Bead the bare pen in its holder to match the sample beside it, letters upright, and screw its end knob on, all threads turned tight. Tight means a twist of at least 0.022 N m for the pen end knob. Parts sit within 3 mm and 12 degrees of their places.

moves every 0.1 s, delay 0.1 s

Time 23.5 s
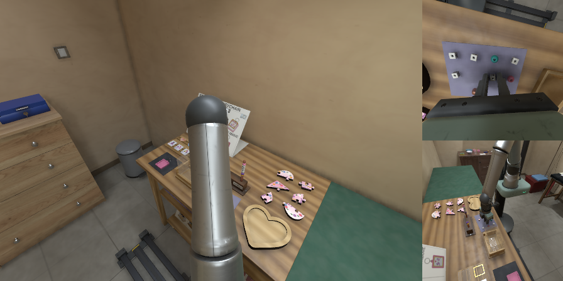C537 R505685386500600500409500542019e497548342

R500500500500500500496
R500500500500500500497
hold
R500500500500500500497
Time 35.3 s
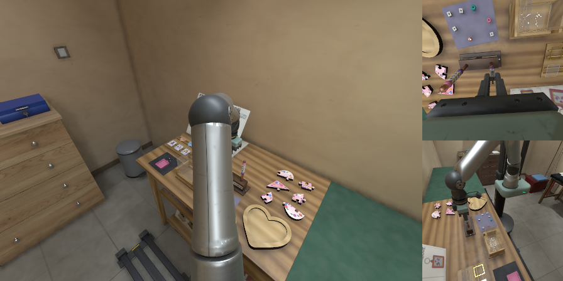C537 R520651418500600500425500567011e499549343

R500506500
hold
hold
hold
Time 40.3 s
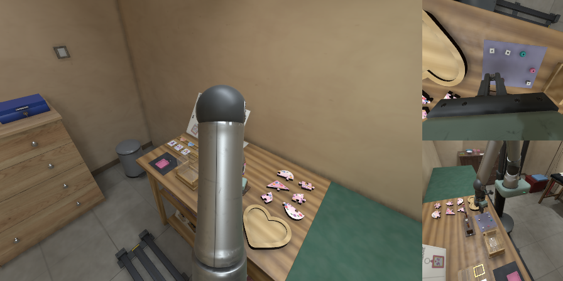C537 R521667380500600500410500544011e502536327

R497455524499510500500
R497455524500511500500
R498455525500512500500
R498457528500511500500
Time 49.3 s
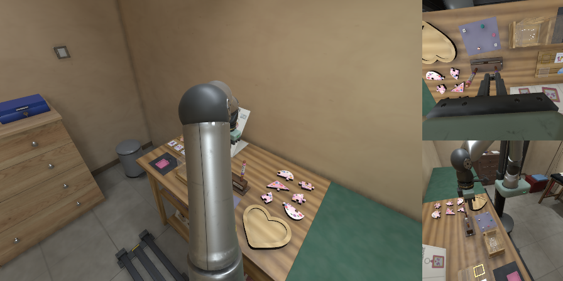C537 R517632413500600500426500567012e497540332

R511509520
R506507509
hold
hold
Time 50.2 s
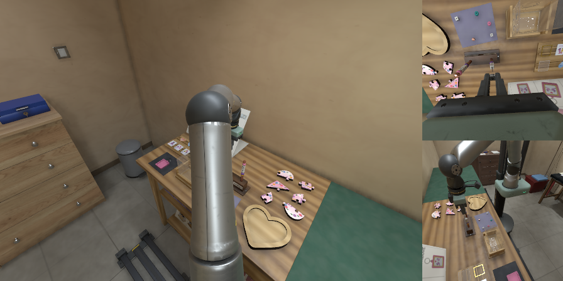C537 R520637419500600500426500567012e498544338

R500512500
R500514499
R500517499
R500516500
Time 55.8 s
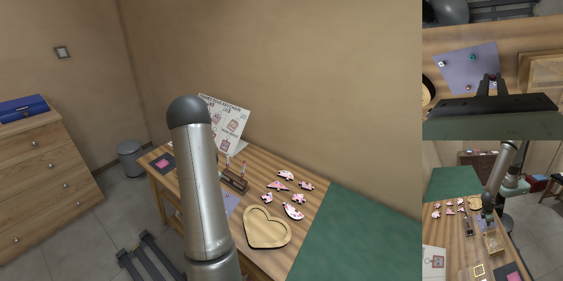C537 R498671395500600500426500567015e488544336

R511455512
R512455513
R512455514
R512456514
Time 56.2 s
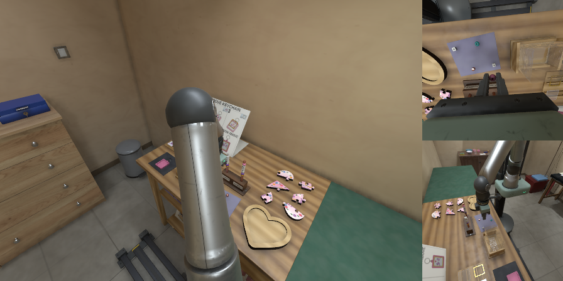C537 R503651400500600500426500567015e490538329

R514457515
R518462520
R521469524
R525482527
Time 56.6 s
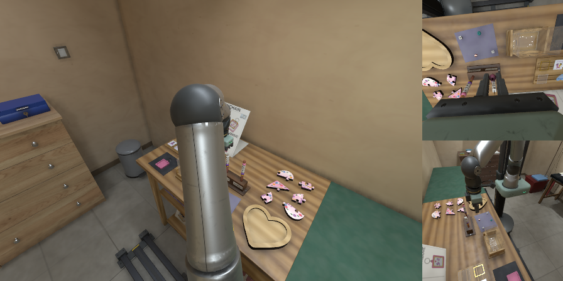C537 R511634409500600500426500567015e494537328

R525495528
R520505523
R512508515
R506505507
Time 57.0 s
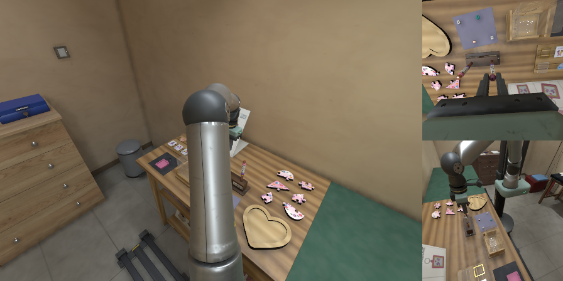C537 R519634418500600499426500567015e497543337

hold
hold
hold
hold
R500508500
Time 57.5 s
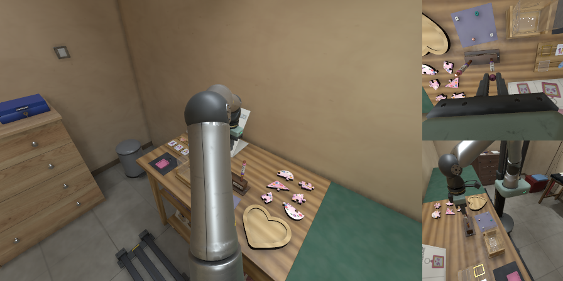C537 R520634419500600500426500567015e497544337

R500516500
R500516500
R500511500
R500509499
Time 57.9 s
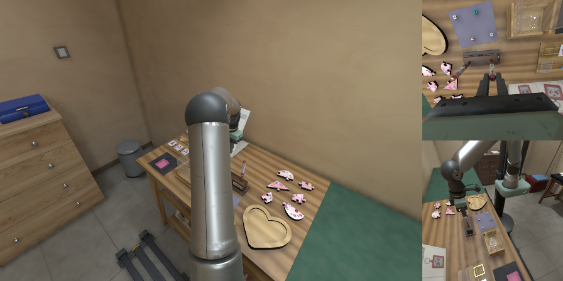C537 R520640419500600500426500567015e497545339

R500510499
R500510500
R500509500
R500505500
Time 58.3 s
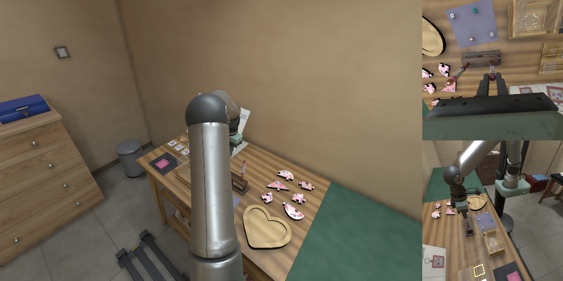C537 R520644419500600500426500567015e497547340

R500502500
hold
hold
R500500500500500500513
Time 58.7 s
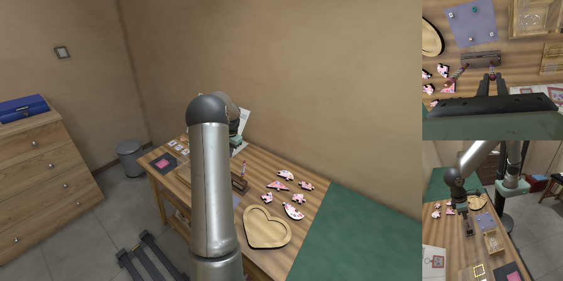C537 R520645419500600500426500567015e497547341

hold
hold
hold
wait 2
R492498491e500493492
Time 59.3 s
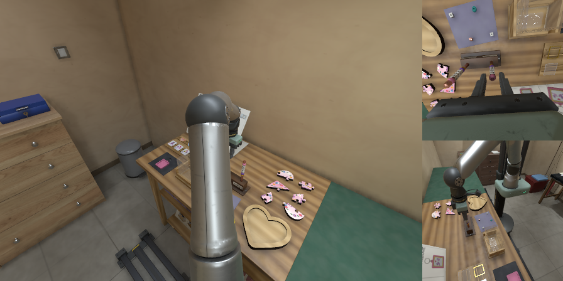C537 R520645419500600500426500567028e497547341

R485499481
R484505469
R489516463500500500497
R500526462
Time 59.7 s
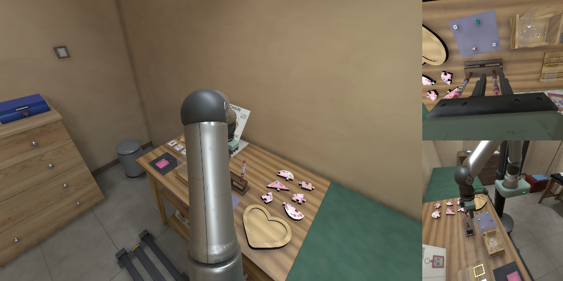C537 R514648406500600500426500567025e495540333

R509534465
R512538468
R511540472
R507541481
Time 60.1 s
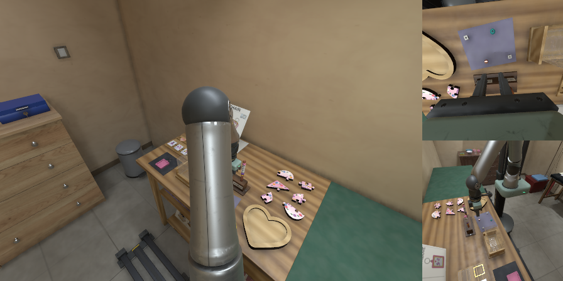C537 R518665392500600500426500567025e498540333

R504540491
R501533496
R501523499
R500512500
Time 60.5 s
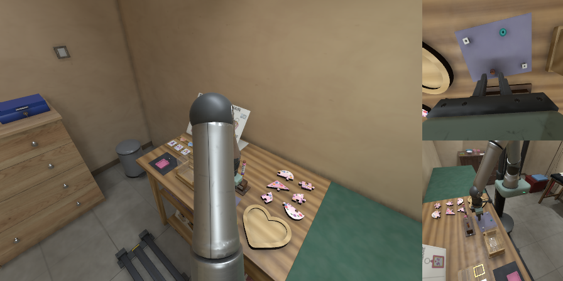C537 R519679389500600500426500567025e500547341

hold
hold
hold
hold
R500505500500500500497
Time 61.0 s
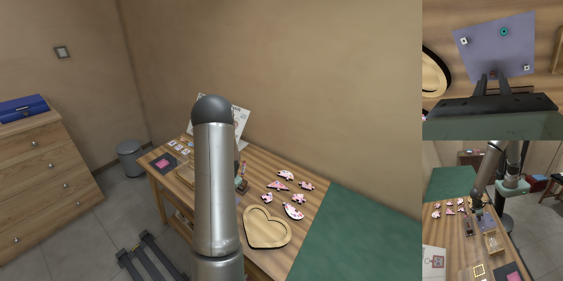C537 R519680389500600500426500567025e500547341

R500510500500500500496
R499510500500500500497
R499507500
R500505500
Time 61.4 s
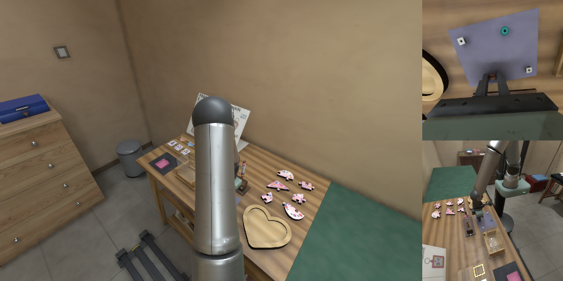C537 R519684389500600500426500567019e501549344

hold
hold
R500499500500500500497
R500499500500500500496
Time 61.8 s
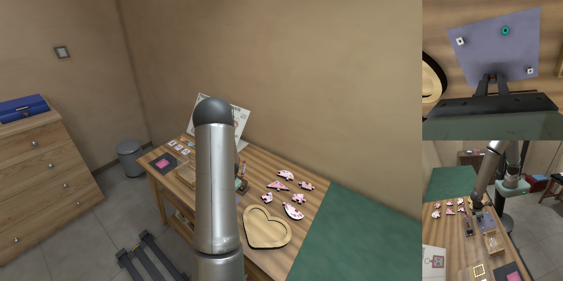C537 R519684389500600500426500567016e501550344

R500500500500500500497
hold
R500500500500500500497
hold
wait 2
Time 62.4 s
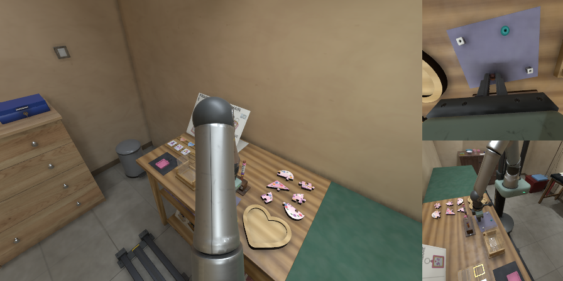C537 R519684389500600500426500567013e501550344

R500489500500496500500
R500476500500492500500
R500463500500488500500
R500456501500486500500
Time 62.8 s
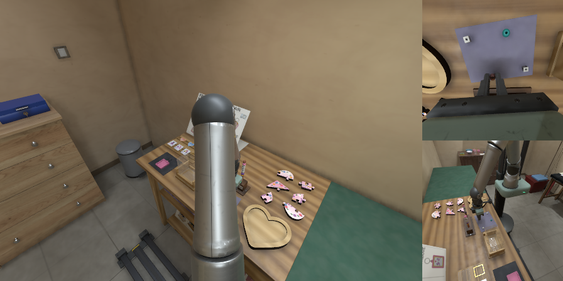C537 R519675389500600500418500558013e500544338

R500455502500486500500
R500459503500484500500
R500466505499471500500
R500472507499459500500
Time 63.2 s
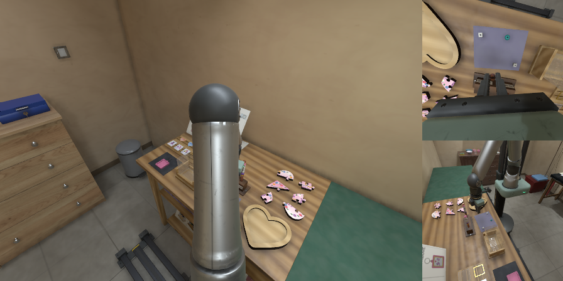C537 R519656391500600500404500529013e502536327

R501475510500453500500
R501475510500452500500
R500475511500452500500
R500475512500451500500
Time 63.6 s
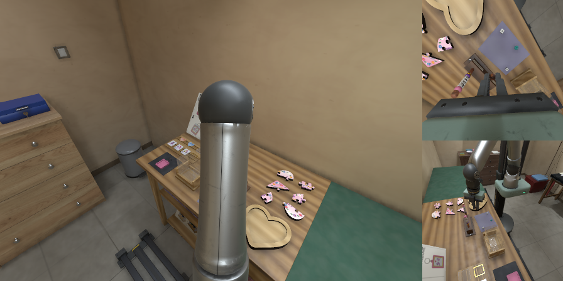C537 R519645395500600500409500458013e507533323

R501476512500451500500
R501478512500452500500
R500481513500451500500
R500484515500451500500
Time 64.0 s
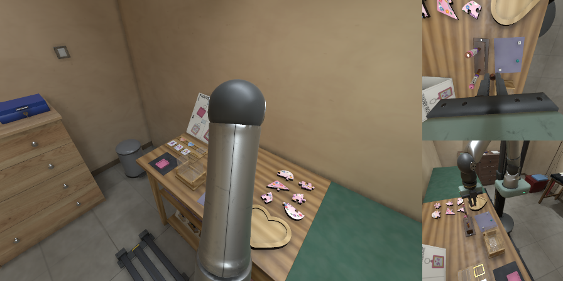C537 R520635401500600500463500407013e511533322

R501488516500452500500
R501491516500452500500
R500493517500451501500
R500496519500451500500
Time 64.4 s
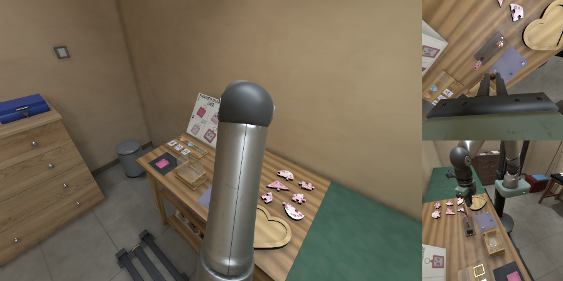C537 R520630408500600500536500407013e516536326

R501498520500451500500
R501499520500451500500
R501500519500452501500
R500501517501455501500
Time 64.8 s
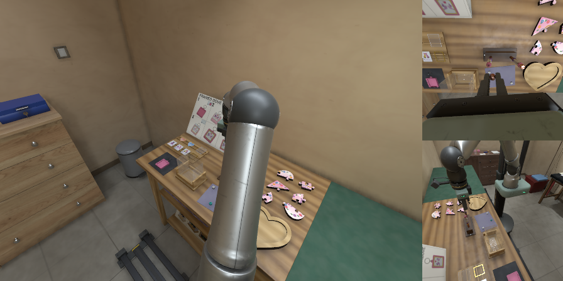C537 R520630417500600499590500456013e521541332

R500506509501470500500
R499510501500486500500
R499508499500496500500
hold
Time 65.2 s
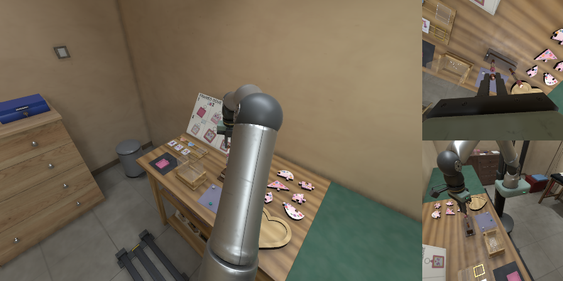C537 R520633419500600500599500484013e523544334

R500500499
hold
hold
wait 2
R500510500500500500496
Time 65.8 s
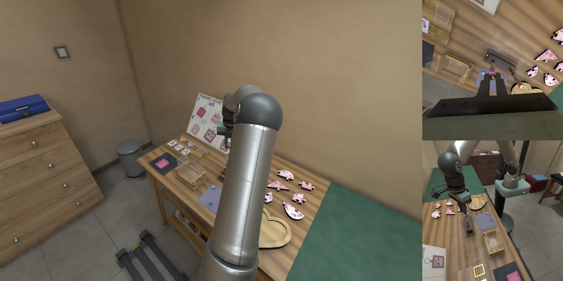C537 R520633419500600500599500484013e523543334

R500518499
R500516500500500500504
R500510500
R500508500
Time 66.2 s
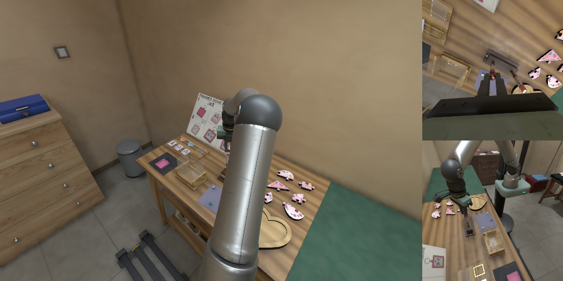C537 R520639419500600500599500484012e524545336

R500506500
hold
hold
R500501499500505500500
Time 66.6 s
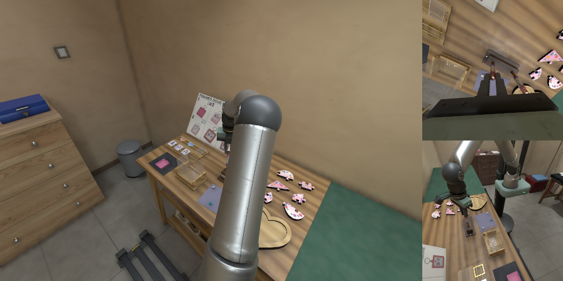C537 R520641419500600500599500484012e524545336

R500501498500511500500
R500501498500515500500
R500501499500517500500
R500501499500518500500
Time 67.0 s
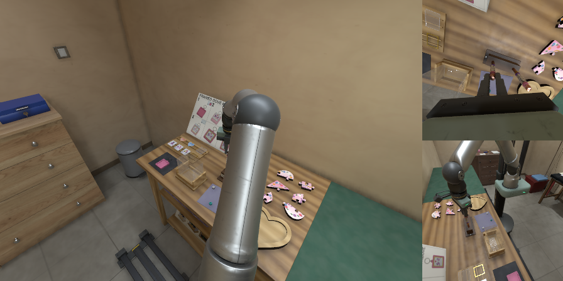C537 R520640418500600500593500464012e522545336

R500501498500521500500
R500501499500533500500
R500501500500546500500
R500501500500552500500
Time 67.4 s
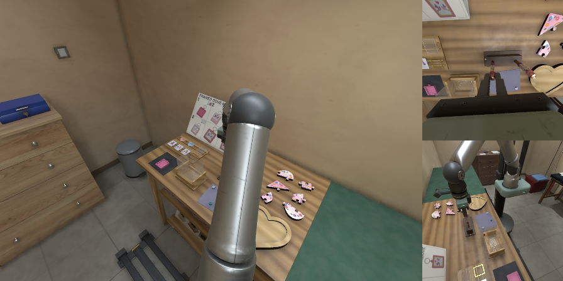C537 R520641418500600500564500423012e519544336

R500501500500553500500
R500501500500553500500
R500501500500553500500
R500500500500553500500
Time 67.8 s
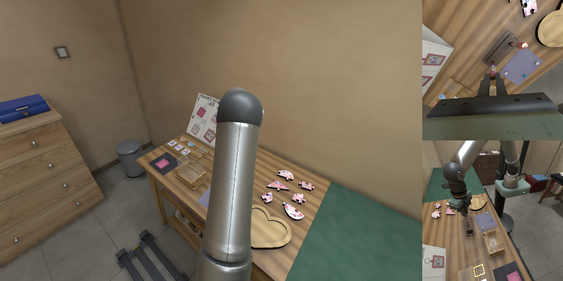C537 R520641418500600500488500401012e512543336

R500500500500553500500
R500501500500552500500
R500501500500552500500
R500501500500552500500
